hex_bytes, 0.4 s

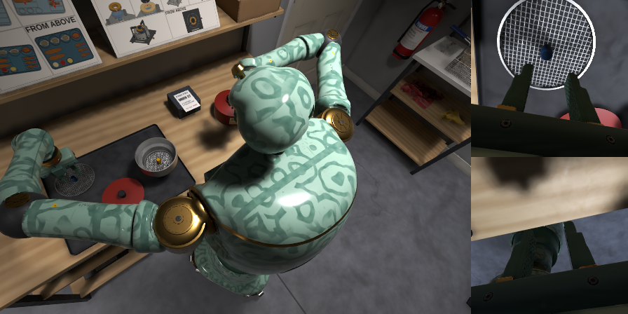R 102 686 582, 1 100 0, 81 0 59, 36. L -510 830 369, 1 100 1, 81 -1 59, 40. Base. Camera 900, 10 86 50, 99 -11 0

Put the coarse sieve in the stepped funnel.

800800800800800800AC38347E2852800800800A35800800800
